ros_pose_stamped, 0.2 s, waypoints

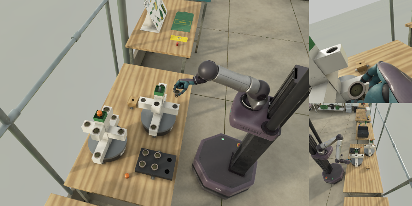R 518 21 244, 24 75 -61, 95 -31 -1, 16, tips 15 25 124, 15 67 125, 7 45 63, -10 42 56, -22 42 51. Base. Camera 270 1004 1359, 24 -58 -78, -91 -41 2
pose: {position: {x: 0.5181, y: 0.0206, z: 0.2442}, orientation: {x: -0.727, y: -0.526, z: -0.355, w: 0.262}}
gripper: {position: 0.0160}
thumb: {thumb_x: 0.0151, thumb_y: 0.0250, thumb_z: 0.1244}
index: {index_x: 0.0155, index_y: 0.0674, index_z: 0.1250}
middle: {middle_x: 0.0066, middle_y: 0.0446, middle_z: 0.0632}
ring: {ring_x: -0.0096, ring_y: 0.0420, ring_z: 0.0561}
little: {little_x: -0.0219, little_y: 0.0419, little_z: 0.0508}
base: {forward: 0.0000, left: 0.0000, turn_left: 0.000}

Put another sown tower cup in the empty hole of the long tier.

pose: {position: {x: 0.5788, y: 0.0140, z: 0.2221}, orientation: {x: -0.785, y: -0.435, z: -0.385, w: 0.216}}
gripper: {position: 0.0009}
thumb: {thumb_x: 0.0162, thumb_y: 0.0334, thumb_z: 0.1222}
index: {index_x: 0.0164, index_y: 0.0597, index_z: 0.1241}
ring: {ring_x: -0.0105, ring_y: 0.0419, ring_z: 0.0559}
little: {little_x: -0.0216, little_y: 0.0419, little_z: 0.0507}
base: {forward: 0.0003, left: -0.0002, turn_left: 0.000}
